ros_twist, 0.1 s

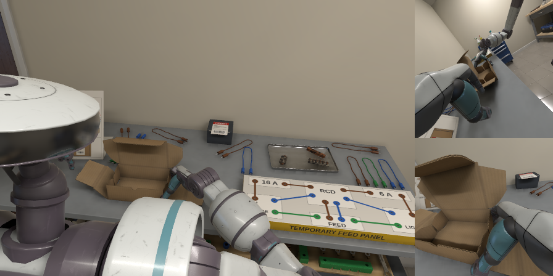R 711 -21 884, 0 68 -73, 100 0 1, 119, tips 20 -13 150, 27 139 146, 10 137 152. L 695 361 953, 2 -31 -95, -5 95 -31, 25, tips 21 -26 153, 22 -90 154, 9 -54 93. Base. Camera -223 -279 1711, 85 9 -53, 12 -99 3

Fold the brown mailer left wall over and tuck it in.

right_twist: {linear: {x: 0.000, y: 0.000, z: 0.000}, angular: {x: 0.00, y: 0.00, z: 0.00}}
right_gripper: {position: 0.116}
right_thumb: {thumb_x: 0.000, thumb_y: 0.000, thumb_z: 0.000}
right_index: {index_x: 0.000, index_y: 0.000, index_z: 0.000}
right_middle: {middle_x: 0.000, middle_y: 0.000, middle_z: 0.000}
left_twist: {linear: {x: 0.004, y: -0.024, z: -0.122}, angular: {x: -0.62, y: 0.01, z: -0.01}}
left_gripper: {position: 0.026}
left_thumb: {thumb_x: 0.000, thumb_y: 0.000, thumb_z: 0.000}
left_index: {index_x: 0.000, index_y: 0.000, index_z: 0.000}
left_middle: {middle_x: 0.000, middle_y: 0.000, middle_z: 0.000}
cmd_vel: {linear: {x: 0.000, y: 0.000}, angular: {z: 0.00}}
